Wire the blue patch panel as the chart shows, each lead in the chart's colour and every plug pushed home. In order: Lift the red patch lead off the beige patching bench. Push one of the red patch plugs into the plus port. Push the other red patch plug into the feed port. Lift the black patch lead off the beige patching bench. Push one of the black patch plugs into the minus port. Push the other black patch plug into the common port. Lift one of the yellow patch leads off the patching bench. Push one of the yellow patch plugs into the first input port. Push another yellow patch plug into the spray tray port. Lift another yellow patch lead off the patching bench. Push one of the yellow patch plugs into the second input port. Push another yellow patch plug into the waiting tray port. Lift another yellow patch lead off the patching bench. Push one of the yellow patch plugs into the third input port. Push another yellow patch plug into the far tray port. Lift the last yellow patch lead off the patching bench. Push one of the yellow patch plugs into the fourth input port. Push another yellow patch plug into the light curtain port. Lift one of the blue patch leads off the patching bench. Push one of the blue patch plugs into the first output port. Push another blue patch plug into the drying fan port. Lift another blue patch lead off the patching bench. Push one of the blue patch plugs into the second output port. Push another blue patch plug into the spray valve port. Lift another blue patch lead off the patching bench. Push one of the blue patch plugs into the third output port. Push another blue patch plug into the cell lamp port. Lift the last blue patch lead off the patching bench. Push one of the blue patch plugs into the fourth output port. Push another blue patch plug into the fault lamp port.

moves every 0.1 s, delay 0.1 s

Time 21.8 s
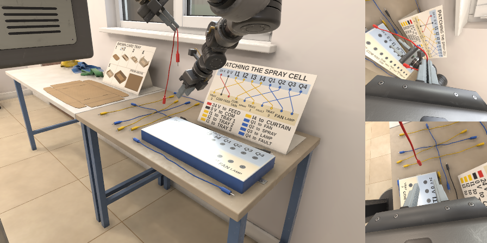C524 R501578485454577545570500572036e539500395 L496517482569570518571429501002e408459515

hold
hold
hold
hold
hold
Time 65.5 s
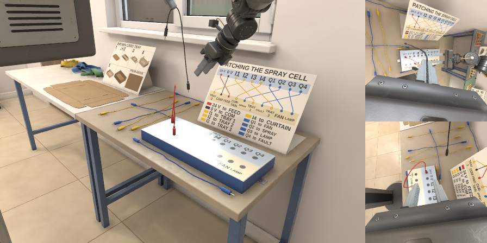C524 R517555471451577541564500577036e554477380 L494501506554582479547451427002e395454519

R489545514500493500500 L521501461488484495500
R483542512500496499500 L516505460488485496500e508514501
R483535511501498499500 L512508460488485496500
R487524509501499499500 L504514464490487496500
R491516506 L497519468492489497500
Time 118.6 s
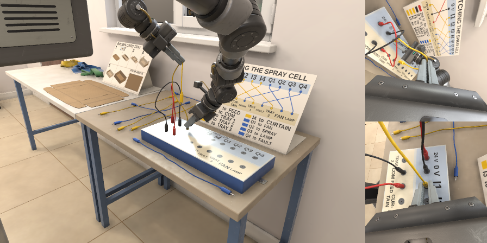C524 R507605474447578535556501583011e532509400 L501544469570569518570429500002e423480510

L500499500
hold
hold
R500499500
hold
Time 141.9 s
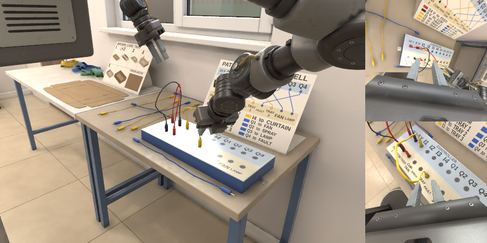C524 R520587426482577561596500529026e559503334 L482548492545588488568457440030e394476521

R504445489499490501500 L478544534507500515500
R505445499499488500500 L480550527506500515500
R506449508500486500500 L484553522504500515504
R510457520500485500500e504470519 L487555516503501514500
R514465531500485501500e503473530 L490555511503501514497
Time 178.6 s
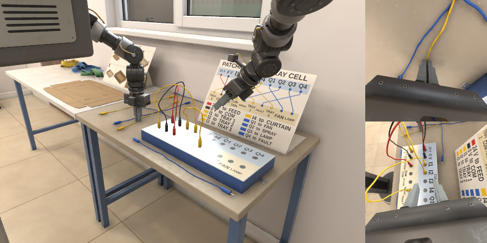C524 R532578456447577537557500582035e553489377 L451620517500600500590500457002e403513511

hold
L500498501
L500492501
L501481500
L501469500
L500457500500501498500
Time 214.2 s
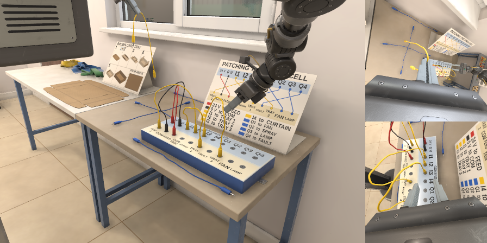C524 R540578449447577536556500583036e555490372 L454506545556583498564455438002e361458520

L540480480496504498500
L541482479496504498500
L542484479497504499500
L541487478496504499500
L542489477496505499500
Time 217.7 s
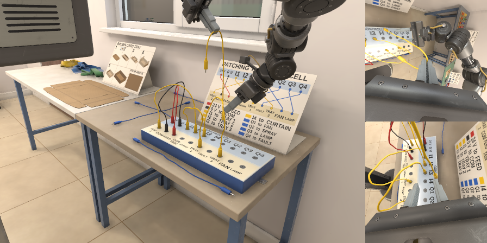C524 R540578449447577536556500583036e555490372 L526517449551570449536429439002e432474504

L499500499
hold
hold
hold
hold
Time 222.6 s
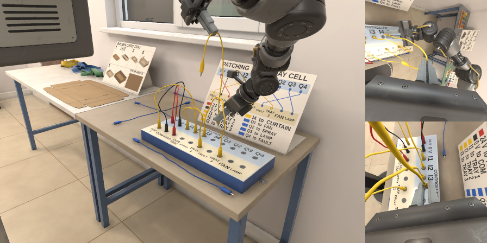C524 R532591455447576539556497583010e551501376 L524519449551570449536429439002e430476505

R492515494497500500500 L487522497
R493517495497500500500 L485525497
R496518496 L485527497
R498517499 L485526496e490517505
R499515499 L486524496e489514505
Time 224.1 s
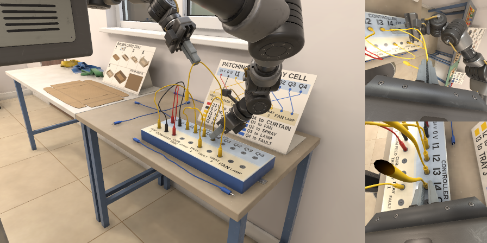C524 R529605452447577536556500583010e545510380 L512540446551570449536429439002e422490509

hold
L502501501
L502501502
hold
hold
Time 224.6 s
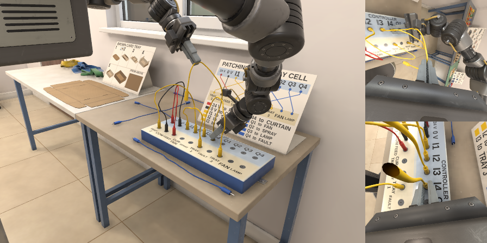C524 R529605452447577536556500583010e545510380 L513540446551570449536429439002e422490509

hold
R500504499
R500502499499500499516
hold
L501500500
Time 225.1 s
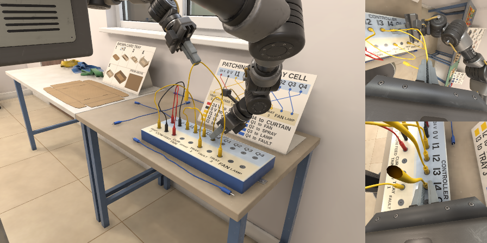C524 R529605452447577536556500583010e546510380 L513540446551570449536429439002e422490509

hold
hold
hold
hold
hold
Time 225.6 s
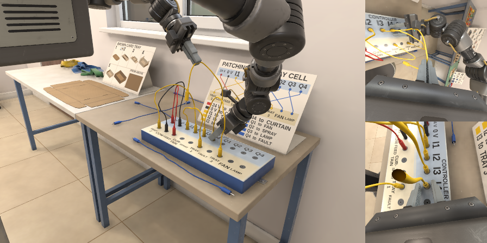C524 R529606452447577535556500583026e546510380 L513540446551570449536429439002e422490509

R502496499
R505491497
R511483493
R516477488500500500504e515479486
R522468485e518472482
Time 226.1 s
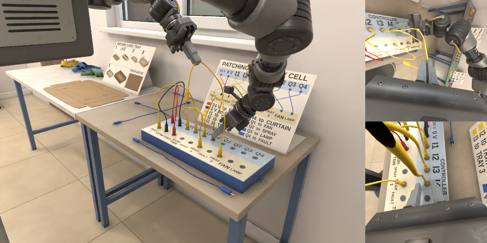C524 R532601450447577535556500583026e548508378 L513540446551570449536429439002e422490509

R525462483500501500508e519469478
R526456483e517466475
R524453483500502500500e516465474
R520449486500505501500
R515448489500507501500
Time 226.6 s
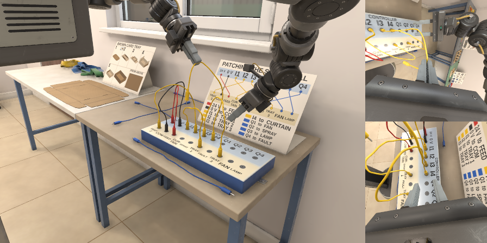C524 R544580442449578537558500581034e557492367 L513540446551570449536429439002e422490509

R506448490500510501500
R496451490500512500505
R483459488500514500500
R471467486500514500500e505487461
R459479484500515501497e503494465
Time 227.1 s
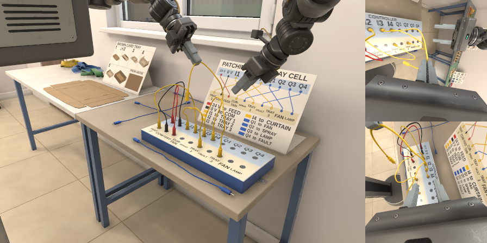C524 R541555436459578548576500565039e563477343 L513540446551570449536429439002e422490509

R453487484501515501500e501499471
R449494485501515501500
R448495489501514501500
R452498494500513501500
R460498499500511500500
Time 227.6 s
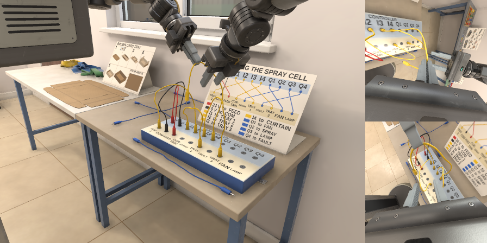C524 R518551429471577557589500546036e563478335 L513540446551570449536429439002e422490509

R471499503500508500500
R481499505500505500500
R491500504500503501500
R497500501
hold
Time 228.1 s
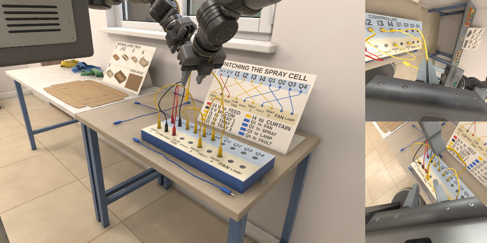C524 R507551431477577560594500535036e563480343 L513540446551570449536429439002e423490509

hold
hold
R500503502499500501500
R500507504499500502500
R500511508499500504500
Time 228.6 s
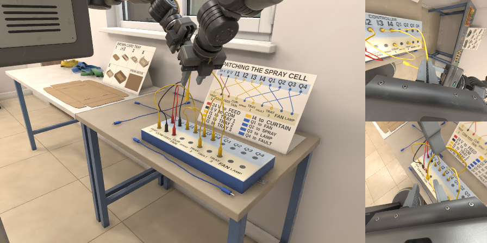C524 R507552431476577560594502535036e563481343 L513540446551570449536429439002e423490509

R500515511498500505500
R498518513498500505500e498510513
R496519514499500504500
R495518513
R495515511
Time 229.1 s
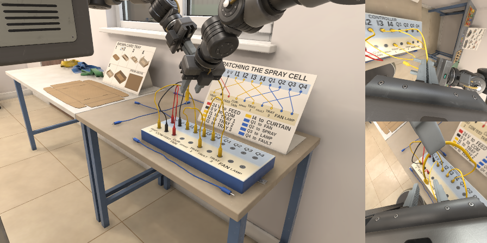C524 R506560437471576558593509535036e562485348 L513540446551570449536429439002e422490509

R496510508500500500500
R497506505
R498503503
hold
hold
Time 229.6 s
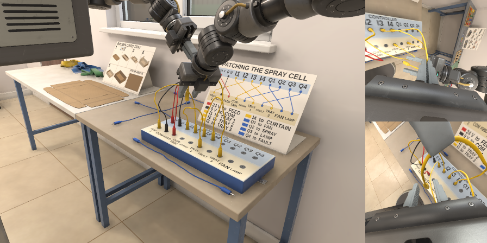C524 R505564440471576558593509535036e561490352 L513540446551570449536429439002e423490509

hold
R500500499500500500464
hold
hold
hold
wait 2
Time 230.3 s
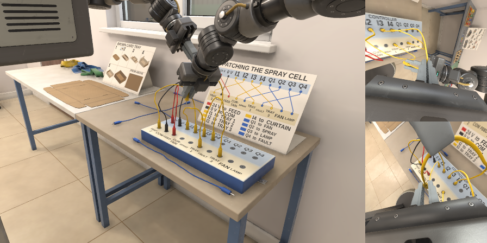C524 R505564440471576558593509535010e561490352 L513540446551570449536429439002e422490509

hold
hold
L500500500500500500528
hold
hold
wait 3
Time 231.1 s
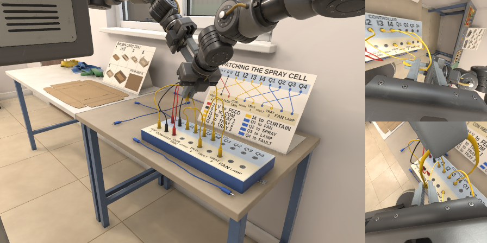C524 R505564440471576558593509535010e561490352 L513540446551570449536429439030e423490509

hold
hold
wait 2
L498499499
hold
hold
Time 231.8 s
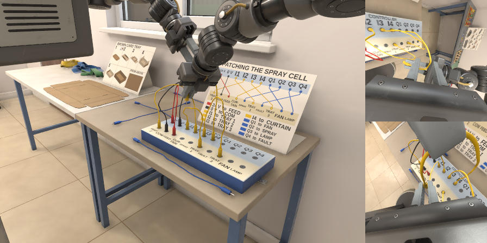C524 R505564440471576558593509535010e561490352 L513540446551570449536429439030e422490509

hold
R496501497500502500500 L498497502500499500500
R490503494500504499500 L496493505501497500500
R481508489500507498500 L493488509502494500500
R475513488500511498500 L491484511503491500500
R473521489500515497500e491526519 L490484512503491500500
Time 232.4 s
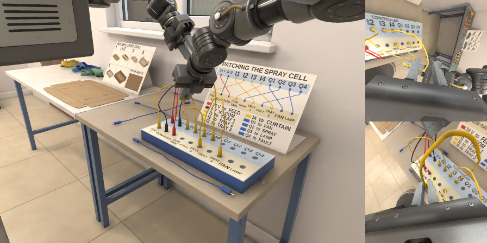C524 R501565438475576559595508530010e560492353 L511537448553570452539430440030e420488510

R474527493500517497500 L492485510503493500500
R480533500500518497500 L495491507502495500500
R486537508501518497500 L498495503
R494537513501516496500e477541519
R500534516500514497500
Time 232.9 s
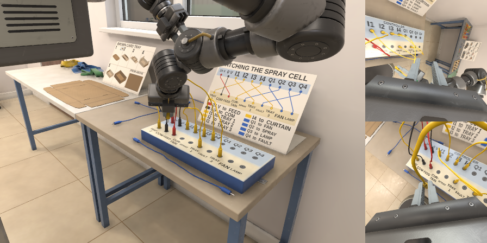C524 R490580436496577564600504502010e553510364 L508531452558572461545432442030e417484513

R508529520500511498500
R514524523500508499500
R519518524501504499500
R521513524e498498507 L500500500
R520510521500500500500
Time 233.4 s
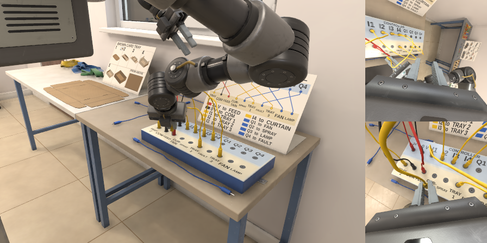C524 R494594447510577563599500484010e545521369 L508531452558572461545432442030e417484513

R518507518
R512504512
R507502507
R503501503
hold
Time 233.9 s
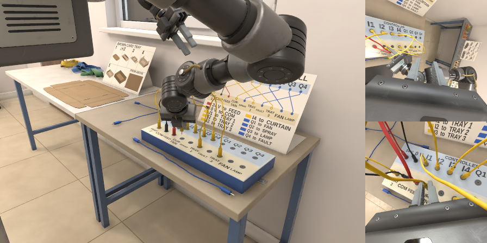C524 R502598455510577563599500484010e545520372 L508531452558572461545432442030e417484513

hold
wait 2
R500501499
R500502499501500500500
R500505499
R500507499
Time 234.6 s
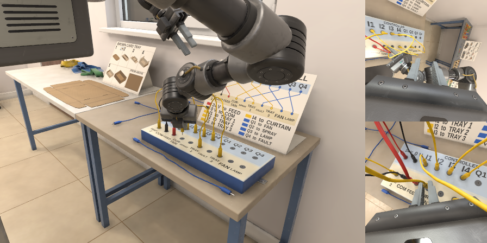C524 R502599455510576564599500484010e545520371 L508531452558572461545432442030e417484513

R499509499501500500500
R499510500
R499511500e497504502
R500510500
R500510499
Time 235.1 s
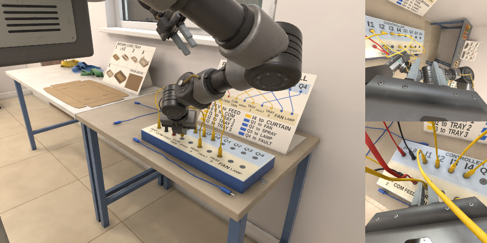C524 R502603455510576565599500484010e544523371 L508531452558572461545432442030e417484513

R500510499
R500509499
R500508500
R500506500
hold
hold
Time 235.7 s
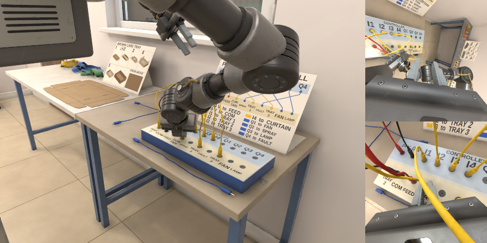C524 R502605455510575565599500484010e543524371 L508531452558572461545432442030e417484513

R500504499
R500502499499500500515
hold
hold
R500500500
R500499500
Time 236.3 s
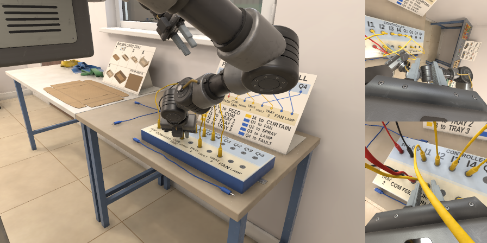C524 R502606454510576565599500484025e543524371 L508531452558572461545432442030e417484513

hold
hold
hold
R500497497 L496501505501500501500
R499492493 L492503511502501501500
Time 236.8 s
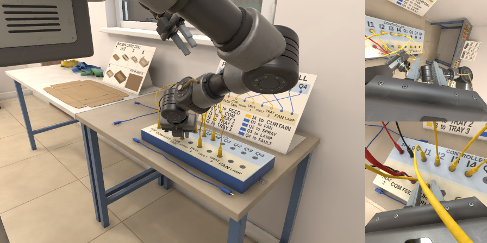C524 R502605454510576564599500484025e543524371 L508531453557572462546433442030e416484513

R498485488 L485505521504502500500
R496479483e511489490 L479508529505503500500
R497471476500499500500e515484484 L473509538507504500500
R497466471500498500504e517480481 L470510543508505500500
R501462467500496500500e519476475 L469511546509505500500
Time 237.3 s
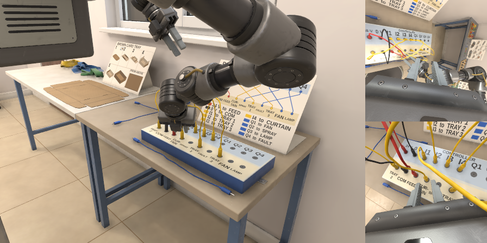C524 R501595446510576565599500485025e547520366 L498535466556576465543438434030e407483517

R504461467500494500503e521471473 L469511545509504501500
R510460467500490500500 L468511546509504501500
R515462468499487500500 L468511546509505500500
R519462468499484500500 L468512546509505500500
R521463469499482500504 L469512545508504501500e468496503
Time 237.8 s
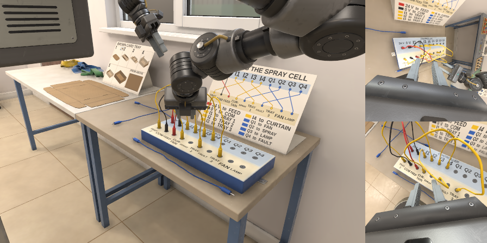C524 R505575429500576565600500500028e558504350 L482540489553580473537449422030e387482522

R522463469500481500500 L469511545508504501500e469493502
R523464469500481500505 L470510546509505500500
R523464468499481500500 L469511546509505500500
R523463470499481500500e494464451 L468510546509504501500
R521467472499483500500e492470459 L468511546509504501500
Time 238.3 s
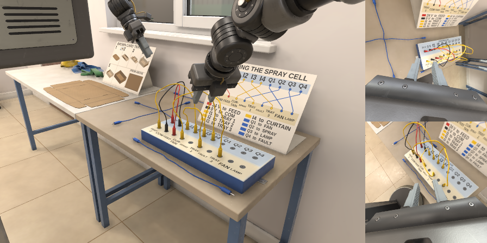C524 R516557413480576561595499532033e561484322 L466546513551584481530462413030e371480523

R518472476499485500500 L469511546509504500504
R514480482499489501505 L469512547509505500500
R509487489500493501500 L470510545509505501500
R505494495500496500497 L472510542508504501497
L476508535506503500500
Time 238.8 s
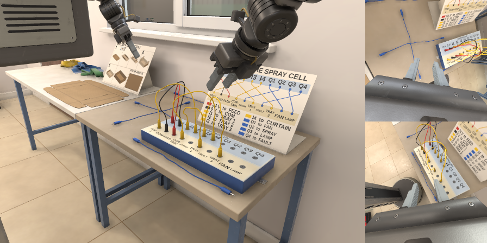C524 R523546404468576556586500550038e558474307 L450551536548587490523476406034e360479522

L483506525505502500500
L488504517
L495502508502501500500
hold
hold
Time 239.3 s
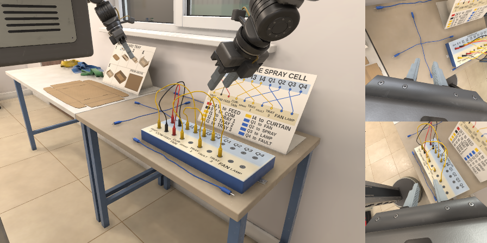C524 R524546404467577555586500551035e558474306 L444554546549587494519482404031e357480521

hold
hold
B504500500
B517500500
B532500500
B540500499
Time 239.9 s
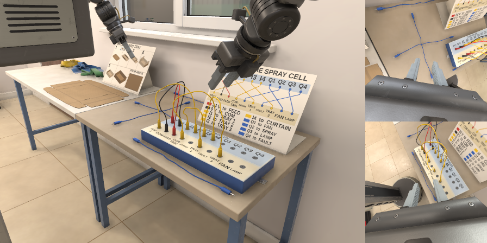C524 R525545406468577556586499551035e562474311 L445553548549587495520483404031e361480526

B538500498
B526500498
hold
R494496493
hold
